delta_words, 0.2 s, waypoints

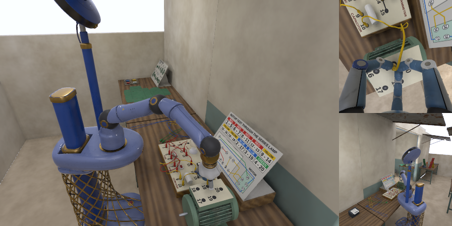R 181 685 610, 12 97 23, 84 2 -55, 7, tips 0 -14 131, 9 5 128, -2 9 128. Base. Camera 909, 0 48 88, 100 -1 0

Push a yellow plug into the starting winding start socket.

R left 2 down 3 near 6 tipnear 10 tipleft 6 close 7t500513491i487494492m503486492 B500500500
